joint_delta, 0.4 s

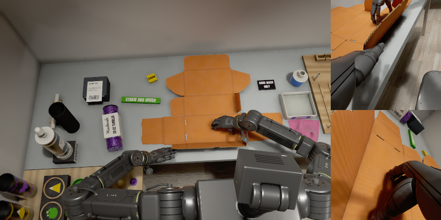R joints 37 36 -66 99 58 -49 -19, 448 -47 793, 2 1 -100, 35 94 1, 81, tips 13 -11 103, 18 89 104, 4 90 105, -11 91 102, -23 87 86. L joints 14 80 -60 117 102 -29 -25, 287 242 807, -36 -28 -89, -73 67 8, 25, tips 46 -87 62, 23 -120 82, 4 -129 86, -15 -122 82, -34 -103 72. Torso joints 751. Base. Camera -39 188 2113, 42 3 -91, -4 -100 -5

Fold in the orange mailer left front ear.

R508480486469495475502500t500501501i500500500m499504502r500500500l500501499 L616409498396593319590501t500501500i500499499m500500500r500500500l500499500 B500500500
